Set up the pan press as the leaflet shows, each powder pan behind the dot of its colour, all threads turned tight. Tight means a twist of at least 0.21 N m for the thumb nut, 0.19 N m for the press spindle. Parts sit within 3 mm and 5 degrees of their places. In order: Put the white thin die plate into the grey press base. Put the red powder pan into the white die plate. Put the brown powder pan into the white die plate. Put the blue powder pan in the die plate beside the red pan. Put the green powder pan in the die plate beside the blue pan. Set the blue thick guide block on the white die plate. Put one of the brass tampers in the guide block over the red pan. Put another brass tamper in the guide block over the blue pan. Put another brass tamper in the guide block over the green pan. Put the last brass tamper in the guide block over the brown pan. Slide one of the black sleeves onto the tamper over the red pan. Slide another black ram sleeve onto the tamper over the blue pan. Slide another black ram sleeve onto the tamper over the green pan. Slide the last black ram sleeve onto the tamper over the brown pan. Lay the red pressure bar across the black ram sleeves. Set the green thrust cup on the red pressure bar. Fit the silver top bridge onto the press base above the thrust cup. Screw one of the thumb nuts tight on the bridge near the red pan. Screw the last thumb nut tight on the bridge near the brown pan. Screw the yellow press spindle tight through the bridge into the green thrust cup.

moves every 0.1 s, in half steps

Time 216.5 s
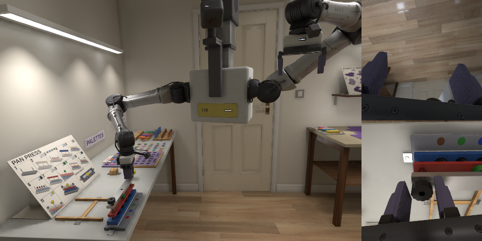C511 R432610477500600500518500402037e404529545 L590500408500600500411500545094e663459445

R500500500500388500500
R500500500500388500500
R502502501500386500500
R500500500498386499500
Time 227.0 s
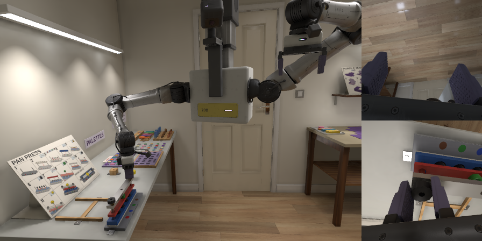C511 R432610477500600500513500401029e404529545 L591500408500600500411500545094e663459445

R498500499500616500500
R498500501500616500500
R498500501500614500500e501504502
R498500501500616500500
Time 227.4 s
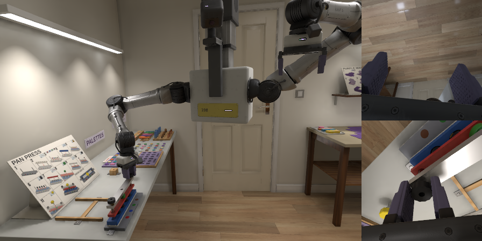C511 R432610477500600500444500417029e404530546 L591500408500600500411500545094e663459445

R498500501500616500500
R498500501500616500500
R498500501500614500500e501500498
R499500502500614500500
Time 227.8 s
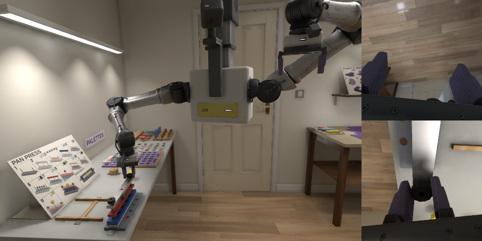C511 R432610477500600500401500487029e404531547 L591500408500600500411500545094e663459445

R499500502500616500500
R499500502500616500500
R499500502500614500500
R499500502500614500500
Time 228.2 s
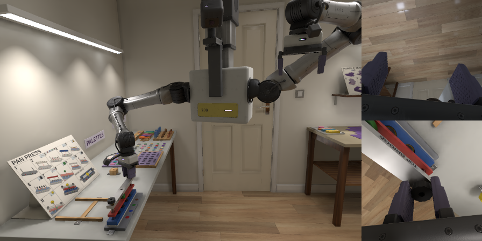C511 R432611477500600500431500572029e405533547 L590500408500600500411500545094e663459445

R499500502501614498500e501504502
R499500502501616498500
R500500500500616500500
R500500500500616500500
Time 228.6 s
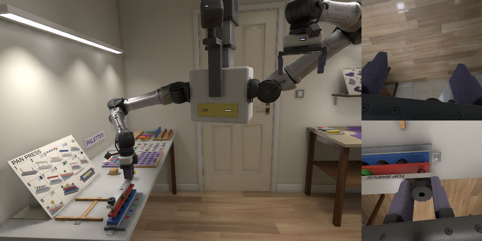C511 R432611477500600500497500600029e405534548 L590500408500600500411500545094e663459445

R500500500500614500500e500500500
R500500500500614500500
R500500500500590500500
R500500500500546500500
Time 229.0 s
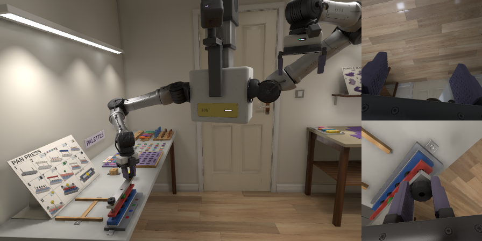C511 R432611477500600500575500566029e405535548 L590500408500600500411500545094e663459445

hold
hold
R500500500500500500510
R500500500500500500508
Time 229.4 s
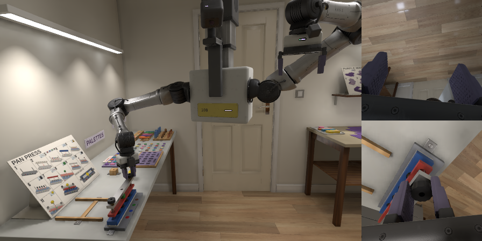C511 R432611477500600500579500562029e405535549 L590500408500600500411500545094e663459445

hold
hold
R500500500500492500500
R500500500500454500500
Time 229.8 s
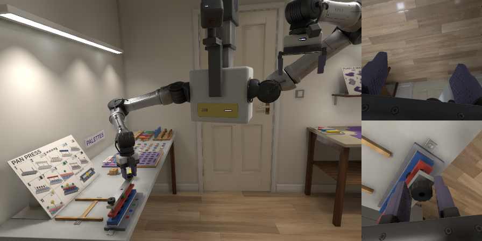C511 R432611477500600500578500562037e405535549 L590500408500600500411500545094e663459445

R500500500500412500500
R500500500500390500500
R500500500500386500500e497490495
R500500500500386500500
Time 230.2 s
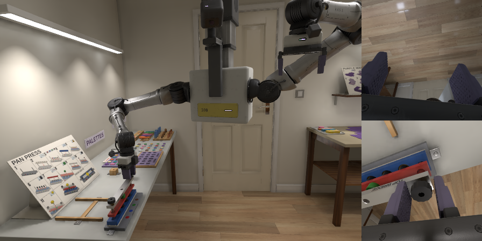C511 R432611477500600500527500596037e405534548 L590500408500600500411500545094e663459445

R498500499500384500500
R500500500500384500500
R500500500500386500500
R500500500500386500500e497488495
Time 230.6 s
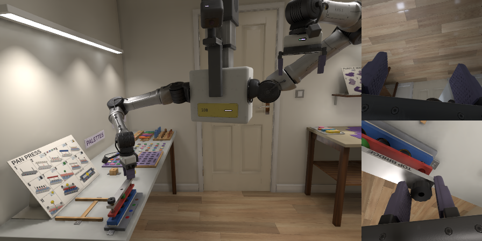C511 R432611477500600500438500578037e405533547 L590500408500600500411500545094e663459445

R500500500500384500500
R501498498500384500500
R500500500500386500500
R500500500500386500500
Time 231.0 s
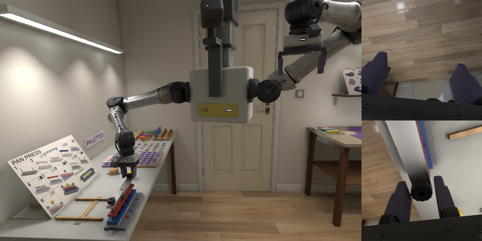C511 R432611477500600500400500506037e404532547 L590500408500600500411500545094e663459445

R500500500500386500500
R500500500500386500500e497488497
R500500500500384500500
R500500500500384500500
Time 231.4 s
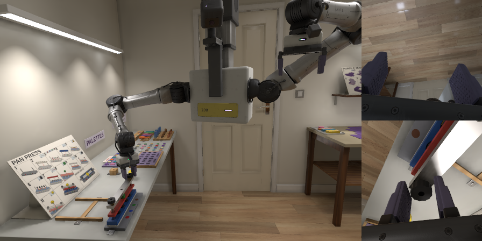C511 R432611477500600500428500430037e404530546 L590500408500600500411500545094e663459445

R502500501500384500500
R500500500500386500500
R500500500500386500500
R500500500500386500500e498488493
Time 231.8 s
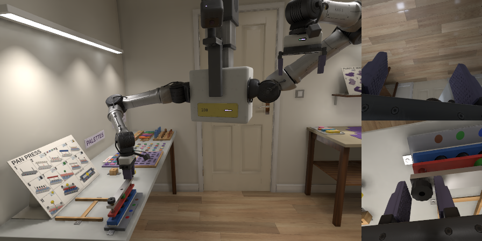C511 R432611477500600500504500400037e404529545 L590500408500600500411500545094e663459445

R500500500500386500500
R498500499500386500500
R500500500500386500500
R502500501500386500500
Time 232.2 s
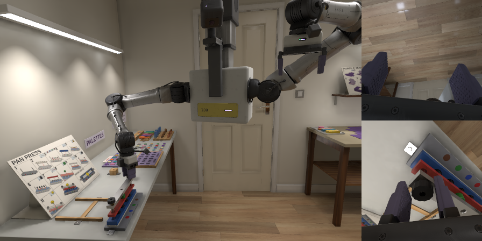C511 R432611477500600500577500436037e404528544 L590500408500600500411500545094e663459445

R500500500500386500500
R500500500500384500500e497486495
R500500500500392500500
R501500498500432500500
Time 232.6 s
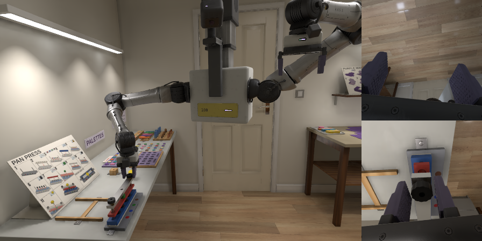C511 R432611477500600500599500512037e403526543 L590500408500600500411500545094e663459445

R500500500501474498500
hold
hold
R500500500500502500484
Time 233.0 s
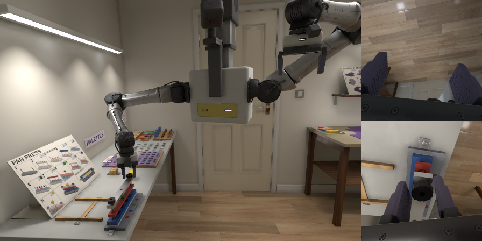C511 R432611477500600500597499524037e403526543 L590500408500600500411500545094e663459445

hold
hold
hold
hold
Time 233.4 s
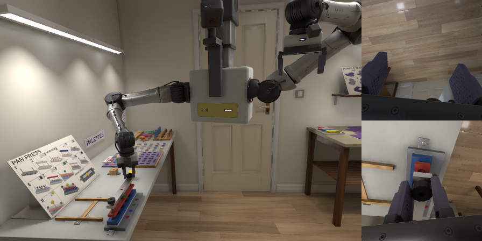C511 R432611477501600500597499523029e403526543 L590500408500600500411500545094e663459445

hold
R500500500499506502500
R500500500499546502500
R500500500500588500500
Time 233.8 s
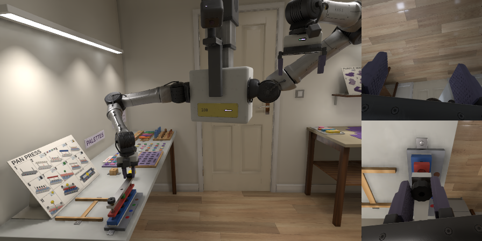C511 R432611477500600500600500501029e403526543 L590500408500600500411500545094e663459445

R500500500500610500500
R500500500500614500500
R500500500500616500500e501506502
R498500499500616500500
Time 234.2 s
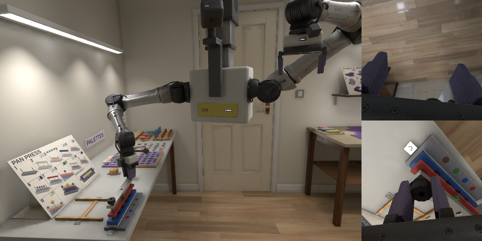C511 R432611477500600500568500427029e404528544 L590500408500600500411500545094e663459445

R498500499500614500500
R498500499500614500500
R498500499500614500500e500502500
R498500499500616500500
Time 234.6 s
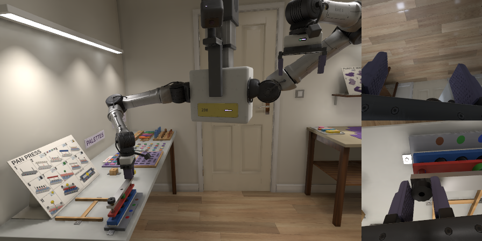C511 R432611477500600500492500400029e404529545 L591500408500600500411500545094e663459445

R498500499500616500500
R498500501500616500500
R498500501500614500500
R498500501500614500500e501504502
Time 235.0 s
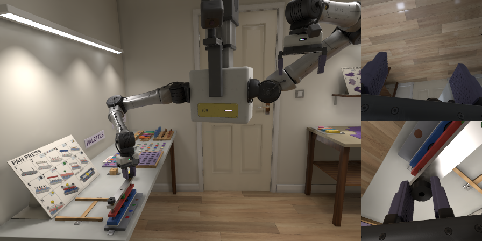C511 R432611477500600500421500439029e404531546 L591500408500600500411500545094e663459445

R499500502500616500500
R499500502500616500500
R499500502501614498500
R499500502501614498500e501504502
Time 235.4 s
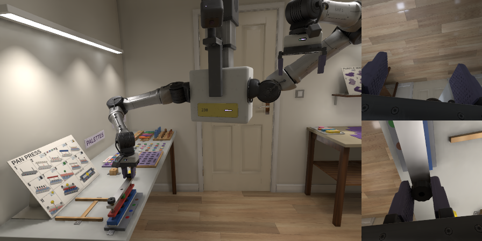C511 R432611477500600500402500518029e405532547 L590500408500600500411500545094e663459445

R499500502500614500500
R499500502500616500500
R499500502500616500500e500500500
R499500502500616500500
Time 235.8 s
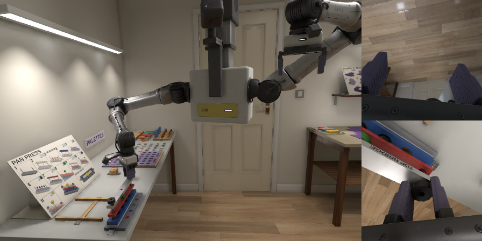C511 R432611477500600500448500586028e405533547 L590500408500600500411500545094e663459445

R499500502500614500500
R500500500500614500500
R500500500500616500500
R500500500500616500500
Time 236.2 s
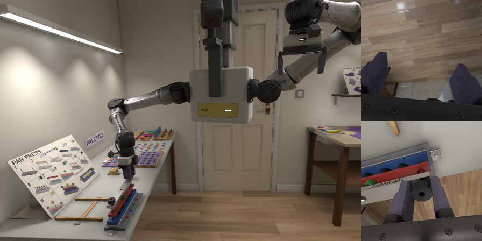C511 R432611477500600500519500598028e405534548 L590500408500600500411500545094e663459445

R500500500500614500500
R500500500500608500500e499500502
R500500500500568500500
R500500500500526500500
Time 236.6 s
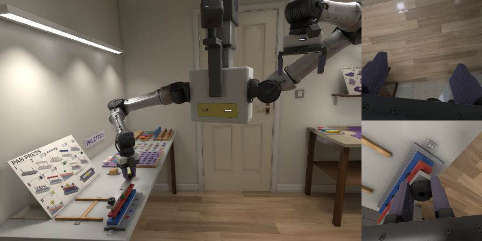C511 R432611477500600500579500562028e405535548 L590500408500600500411500545094e663459445

hold
hold
R500500500500500500510
R500500500500500500509
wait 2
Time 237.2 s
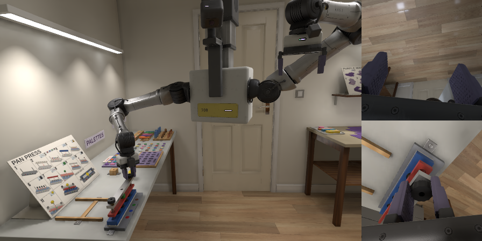C511 R432611477500600500579500561033e405535548 L590500408500600500411500545094e663459445

hold
hold
R500500500500492500500
R500500500500456500500
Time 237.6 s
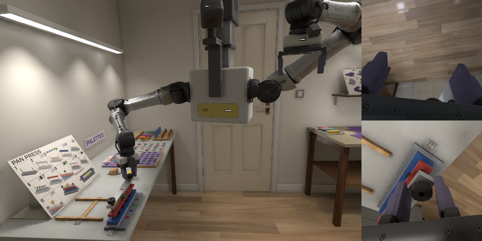C511 R432611477500600500575500566037e405535548 L590500408500600500411500545094e663459445

R500500500500416500500
R500500500500396500500
R500500500500392500500
R500500500500392500500e497488497
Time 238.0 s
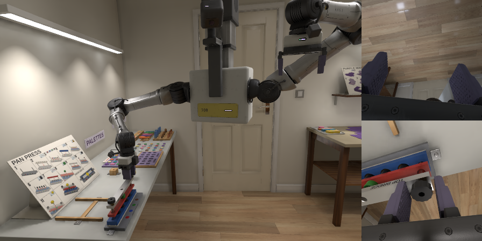C511 R432611477500600500511500599037e405535548 L590500408500600500411500545094e663459445

R500500500500392500500
R498500499500392500500
R499500502500390500500
R500500500500392500500
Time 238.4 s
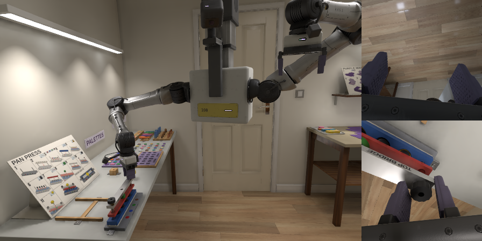C511 R432611477500600500445500583037e405533547 L590500408500600500411500545094e663459445

R500500500500392500500
R501500498500392500500e498490493
R500500500500392500500
R498500499500392500500
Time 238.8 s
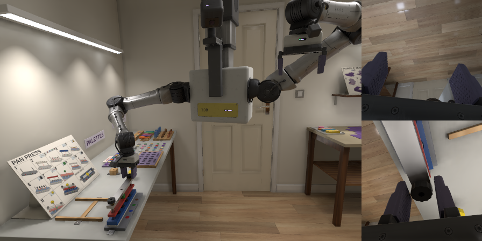C511 R432611477500600500402500520037e404532547 L590500408500600500411500545094e663458445

R499500502500392500500
R500500500500392500500
R500500500500390500500
R500500500500392500500e498490493
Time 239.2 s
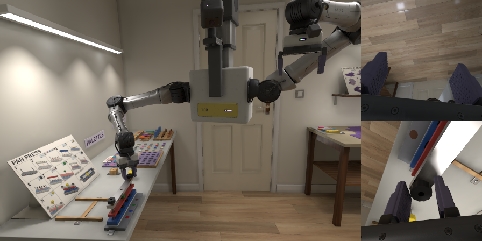C511 R432611477501600500423500436037e404531546 L590500408500600500411500545094e663459445

R500500500499392502500
R501498498499392502500
R502500501500398500500
R500500500500436500500
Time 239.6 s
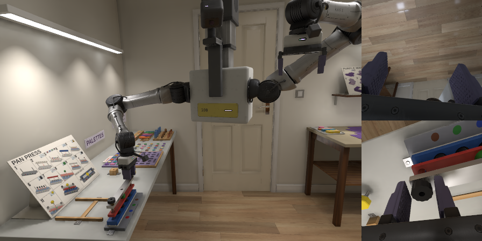C511 R432611477500600500486500401037e404530545 L590500408500600500411500545094e663459445

R500500500500474500500
hold
hold
R500500500500502500479
hold
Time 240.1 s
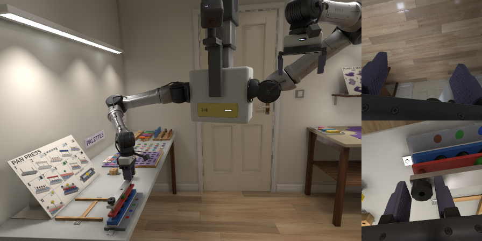C511 R432611477500600500490500400037e404530545 L590500408500600500411500545094e663459445

hold
hold
hold
hold
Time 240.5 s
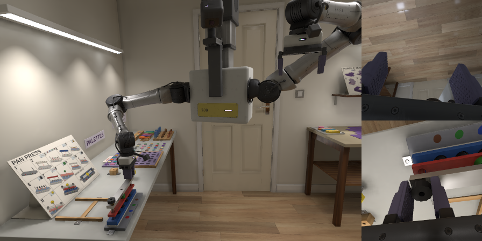C511 R432611477500600500490500400029e404530545 L590500408500600500411500545094e663459445

hold
hold
R500500500500506500500
R500500500500544500500
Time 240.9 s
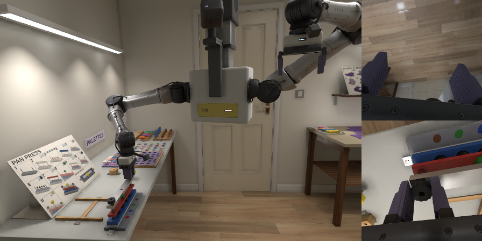C511 R432611477500600500485500401028e404530545 L590500408500600500411500545094e663459445

R500500500500584500500e500500500
R500500500500604500500
R500500500500608500500
R500500500500608500500
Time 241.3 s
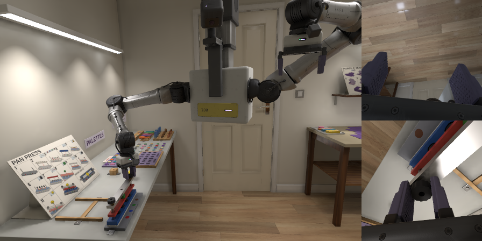C511 R432611477500600500429500430028e404530546 L590500408500600500411500545094e663459445

R500500500500610500500
R500500500500608500500
R500500500500608500500e499500502
R500500500500608500500
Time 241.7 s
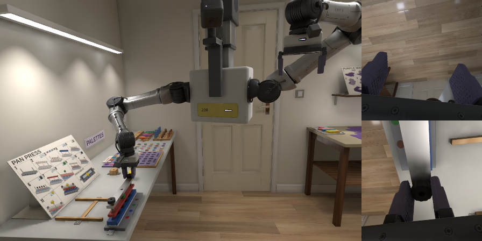C511 R432611477500600500401500511028e404532546 L590500408500600500411500545094e663459445

R498500499500608500500
R498500499500608500500
R498500499500610500500
R498500499500610500500e501504504
